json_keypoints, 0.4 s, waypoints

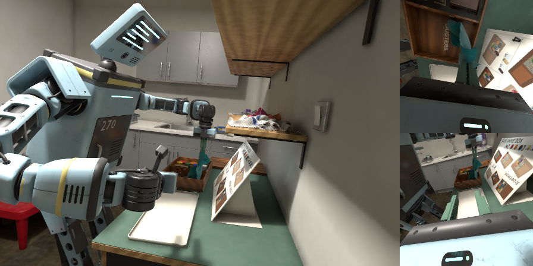R 407 -229 1020, -9 98 -17, 100 9 1, 39. L 448 263 996, 0 0 -100, 100 0 0, 3. Base. Camera 613 -847 1259, -17 97 -15, 98 18 9
{"right": {"points": [417.3, -346.6, 1040.9, 377.7, -231.4, 1020.1, 436.4, -226.2, 1020.7]}, "left": {"points": [448.1, 262.1, 1115.7, 458.9, 262.5, 995.7, 436.2, 262.5, 995.8]}, "base": [0.0, 0.0, 0.000]}

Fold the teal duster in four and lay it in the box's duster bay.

{"right": {"points": [416.9, -347.5, 1040.5, 377.3, -232.3, 1019.7, 436.0, -227.1, 1020.4]}, "left": {"points": [448.9, 262.6, 1114.9, 458.6, 263.0, 994.8, 438.6, 263.0, 994.9]}, "base": [0.1, -0.2, 0.000]}
